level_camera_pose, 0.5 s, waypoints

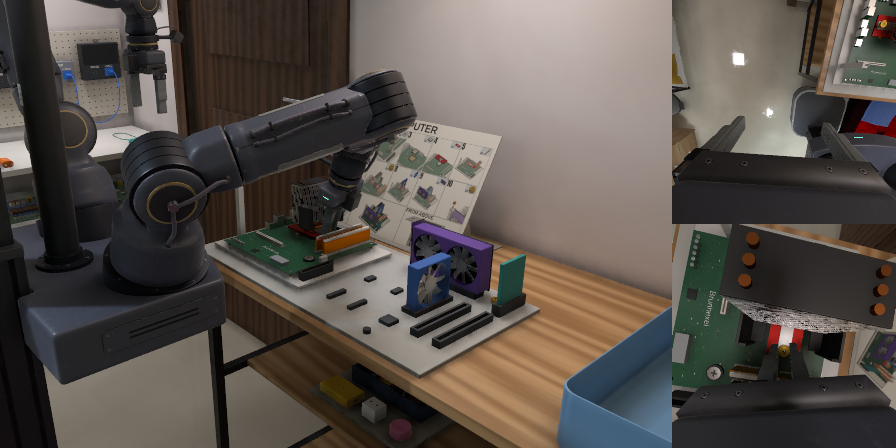R -16 491 1322, -25 93 28, 55 -10 83, 15. L -424 242 1452, 0 100 0, 67 0 -74, 110. Base. Camera 1315, 0 34 94, 100 0 0
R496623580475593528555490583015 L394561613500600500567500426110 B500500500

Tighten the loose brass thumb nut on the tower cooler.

R496623580475593528596527497000
